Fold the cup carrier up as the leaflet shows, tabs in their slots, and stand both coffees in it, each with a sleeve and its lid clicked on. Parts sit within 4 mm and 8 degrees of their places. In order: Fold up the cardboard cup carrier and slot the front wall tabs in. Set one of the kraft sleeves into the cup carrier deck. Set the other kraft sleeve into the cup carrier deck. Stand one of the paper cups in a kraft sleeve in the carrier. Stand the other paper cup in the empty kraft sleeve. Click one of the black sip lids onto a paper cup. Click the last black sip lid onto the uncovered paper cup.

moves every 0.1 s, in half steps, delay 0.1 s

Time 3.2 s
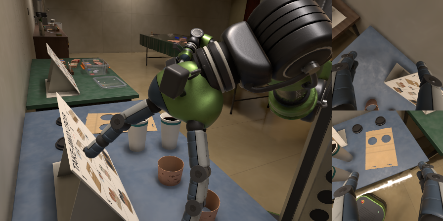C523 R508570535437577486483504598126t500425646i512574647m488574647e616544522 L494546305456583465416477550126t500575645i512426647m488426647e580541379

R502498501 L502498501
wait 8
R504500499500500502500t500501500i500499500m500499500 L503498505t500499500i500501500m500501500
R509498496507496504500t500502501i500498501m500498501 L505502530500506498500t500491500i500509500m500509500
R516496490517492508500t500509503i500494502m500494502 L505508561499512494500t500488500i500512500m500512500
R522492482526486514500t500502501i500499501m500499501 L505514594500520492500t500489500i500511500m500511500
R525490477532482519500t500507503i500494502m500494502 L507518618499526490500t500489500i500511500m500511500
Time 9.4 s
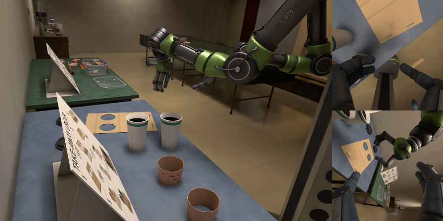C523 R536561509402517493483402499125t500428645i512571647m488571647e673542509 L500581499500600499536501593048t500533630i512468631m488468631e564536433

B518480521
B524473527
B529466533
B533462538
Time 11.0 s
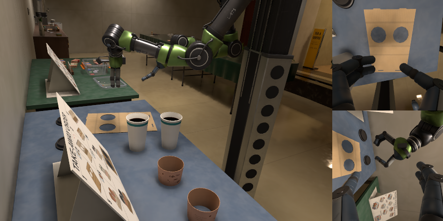C523 R472561531417518448485402491125t500428645i512571647m488571647e594542595 L445581505500600499487501599048t500533630i512468631m488468631e533536477

B521475525
B516482518
B510489511
hold
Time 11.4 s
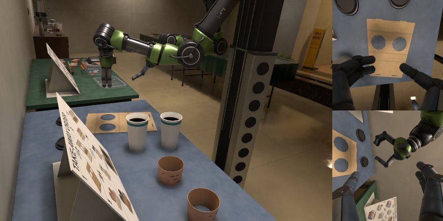C523 R461561532421517441485402490125t500428645i512571647m488571647e577541605 L436581504500600499480501598048t500533630i512468631m488468631e526536482

hold
hold
hold
hold
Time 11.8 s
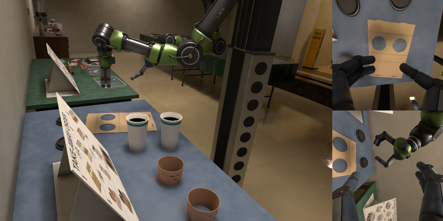C523 R460561531421517441486402490125t500428645i512571647m488571647e576541606 L436581503500600499479501598048t500533630i512468631m488468631e525536483

hold
R500504502 L500504500
R504512499e500514500 L504512499e500514500
R506526499e500530500 L506526499e500530500
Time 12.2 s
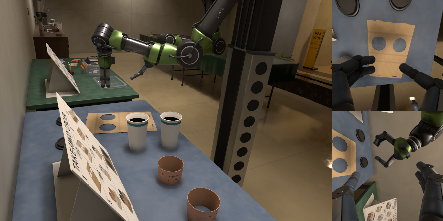C523 R460561531421518441486402490125t500428645i512571647m488571647e576542606 L435581503500600499479501598048t500533630i512468631m488468631e525536483

R504542499e498546499 L504542499e500544500
R502556500e500552498 L502556500e498550500
R500564500e500554498 L500562500e500552500
R500560500e500554500 L500560500e500552500
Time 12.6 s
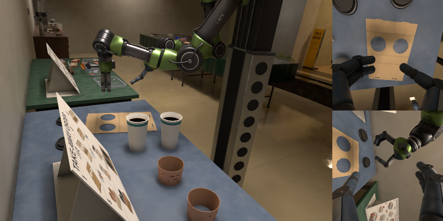C523 R460568531421518441486402490125t500428645i512571647m488571647e576548606 L436588503500600499479501598048t500533630i512468631m488468631e525542483

R502554500e500552500 L502554501e500552500
R504550499e500552500 L502550501e500552500
R504552499e500552500 L504550501e500552500
R502550501e500552498 L502550500e498552500
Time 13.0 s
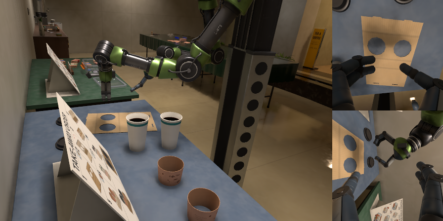C523 R460578531421517441486402490125t500428645i512571647m488571647e576557606 L436598503500600499479501598048t500533630i512468631m488468631e525551483

R502550501e500552498 L502550500e498552500
R502548500e500554498 L500548500e498552500
R502550500e498554499 L502548500e498552500
R502544500e498554499 L502542500e498552500
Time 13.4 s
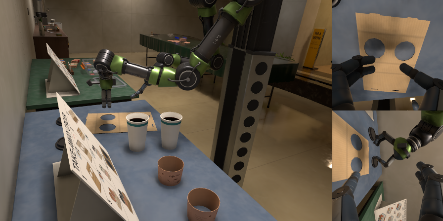C523 R460587531421517441486402490125t500428645i512571647m488571647e576565606 L436607503500600499479501598048t500533630i512468631m488468631e525560483

R502532500e498546499 L502532500e498544500
hold
hold
hold
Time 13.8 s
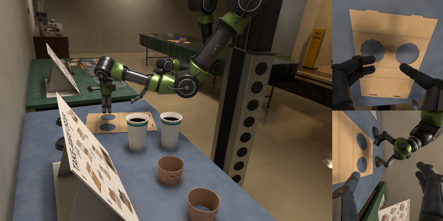C523 R460593531421518441486402490125t500428645i512571647m488571647e576573606 L436613503500600499479501598048t500533630i512468631m488468631e525568483

hold
R501524506 L501524504
R502548510 L500546508
R501564512 L501558510
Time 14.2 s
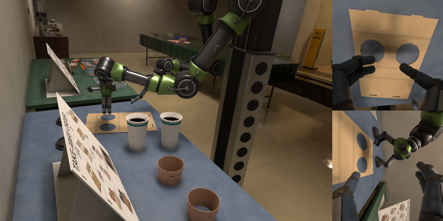C523 R460594531421517441486402490125t500428645i512571647m488571647e576573606 L436614503500600499479501598048t500533630i512468631m488468631e525568483

R502562510 L500558508
R502554508500500502500 L499550504
R503546503 L500542502
R502532501 L500528502
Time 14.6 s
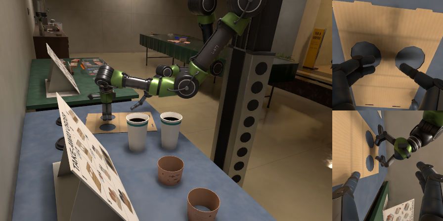C523 R460604533421517441486401490125t500428645i512571647m488571647e577573605 L435624505500600499479501598048t500533630i512468631m488468631e525568484

L502516500
R502506500
hold
hold
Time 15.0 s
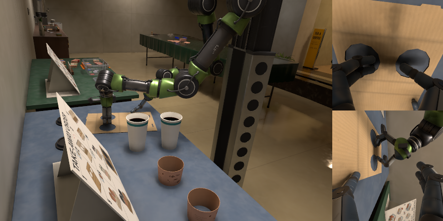C523 R460608533421517441487401490125t500428645i512571647m488571647e577573605 L435628505500600499479501598048t500533630i512468631m488468631e525568484

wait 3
R502502500
R502506500
R502510500
R502510500
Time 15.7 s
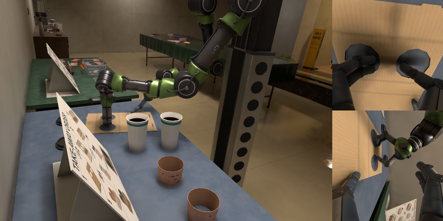C523 R460609533421517441487401490125t500429646i512571647m488571647e577573605 L435628505500600499479501598048t500533630i512468631m488468631e525568484

R502508500
Rt500496499
R500506500t500495498
R500508500t500493498
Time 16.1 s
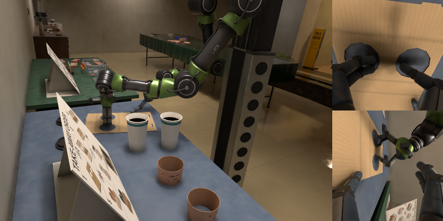C523 R460610533421517441486401490121t500433647i512571647m488571647e577573605 L435628505500600499479501598048t500533630i512468631m488468631e525568484

hold
Rt500491497
Rt500490496
Rt500488496
Rt500488495
Rt500487495
R502508500t500486494
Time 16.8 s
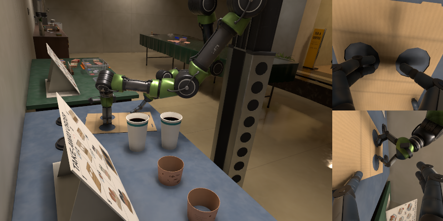C523 R460610533421517441486401490121t500433647i512571647m488571647e577573605 L435628505500600499479501598048t500533630i512468631m488468631e525568484

Rt500485494
R502510500t500485494 L500502500
Rt500484494 L500504500
L498508500502500500500
Rt500483493 L498510500
Rt500482492 L498510499
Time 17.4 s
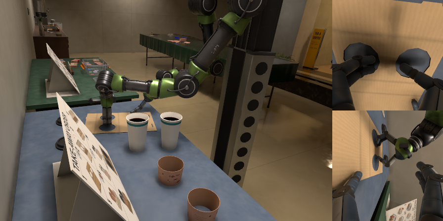C523 R460610533421517441487401490121t500432647i512571647m488571647e577573605 L435628505500600500479500598048t500533630i512468631m488468631e525568484

R502510500 L498510499
Rt500481492 L500508498
R502510500t500481491 L502500500t500501500
Rt500481491
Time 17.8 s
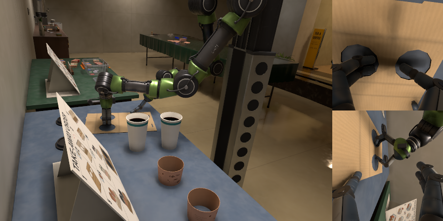C523 R460609533421516441487401490123t500431647i512571647m488571647e577573605 L435629505500600501479499598047t500532629i512468631m488468631e524567483

Rt500481491
Rt500480491 Lt500501500
hold
Lt500501500
Rt500480491 Lt500497500i500503500m500503500
R502512501t500480490 L502500500t500495500i500505500m500505500
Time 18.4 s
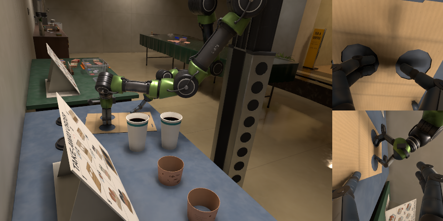C523 R460609533421516441487401490124t500430646i512571647m488571647e577573605 L435629505500600500479500598048t500533629i512468631m488468631e524567483

hold
R504510501t500480490 Lt500495500i500505500m500505500
R504510501 Lt500495500i500505500m500505500
Rt500480490 Lt500495500i500505500m500505500
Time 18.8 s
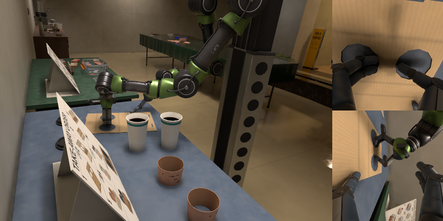C523 R460609533421516441487401490125t500429646i512571647m488571647e577573605 L435629505500600500479500598037t500528629i512474631m488474631e524567483

Lt500495500i500505500m500501500
L500500500t500495500i500500499
Lt500495500
Lt500495500
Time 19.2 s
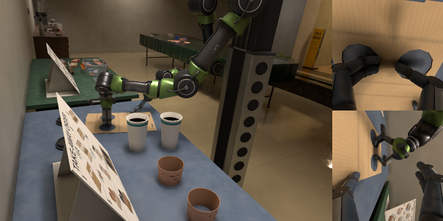C523 R460609533421516441488401490126t500428645i512571647m488571647e577573605 L435629505500600500479500598029t500522629i512475631m488475631e524567483

R504510501t500481491 Lt500495501
Lt500495500
Lt500495500
Rt500483491 Lt500494499m500501499
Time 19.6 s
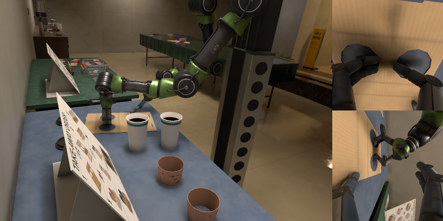C523 R459608533421516441488401490126t500427645i512571647m488571647e577573605 L435629505500600500479500598028t500518630i512473631m488473632e524567483

Lt500495497i500504499m500505498
R505512503 Lt500490494i500509497m500510496
Rt500483492 Lt500485490i500513495m500514494
R505510503t500484492
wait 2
L503492497497500511500
Rt500485493 L506484499496500524500
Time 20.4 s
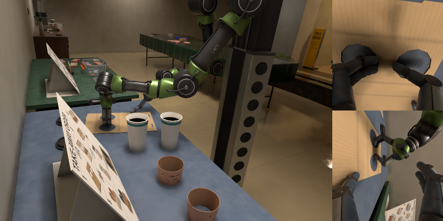C523 R459608533421516440488401491126t500427645i512571647m488571647e577573605 L435629505500600500479500598027t500518630i512474631m488474631e524567483

L508472500492500535500
Rt500485493 L510464499490500542500
L513462501489500546500
Rt500486493 L515460502490500548500
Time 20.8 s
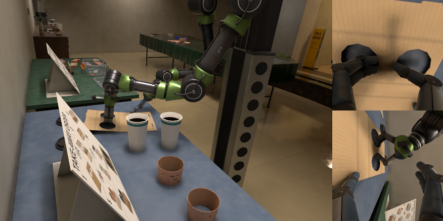C523 R459608533421516440487401491126t500427645i512571647m488571647e577573605 L435626505483599497479500598027t500518630i512474631m488474631e534572484

L517460502490500548500
L519458503490502548500
Rt500486493 L524460504490502548500
L526462504490502548500
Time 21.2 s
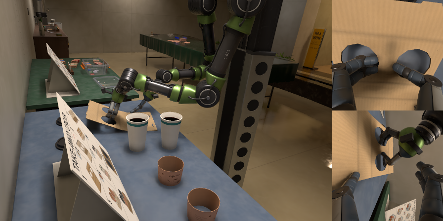C523 R460608533421516440487401491126t500427645i512571647m488571647e577573605 L437619505457590490479500598027t500518630i512474631m488474631e550577484

L528464505490500548500
Rt500486494 L531466507491500546500
L533468506491500546500
Rt500487494 L535470508490502548500
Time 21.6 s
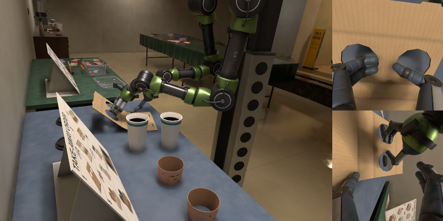C523 R460608533421516440487401491126t500428645i512571647m488571647e577573605 L441613506434574485479500598027t500518630i512474631m488474631e566579482

L537472507490502548500
L539476507490500548500
R504510501 L534480506492500541500
L528484505494500534500
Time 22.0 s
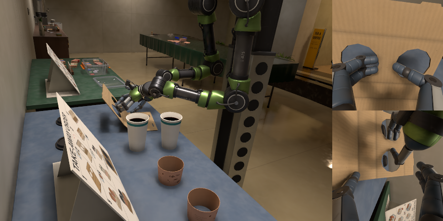C523 R460609533421516440487401490126t500428645i512571647m488571647e577573605 L446608507416552482479500598027t500518630i512474631m488474631e580579479

Rt500487494 L519488503495502522500
R503510503 Lt500488493i500509496m500510497
Lt500496498i500503499m500503499
R503512503 Lt500501500i500499500m500499500
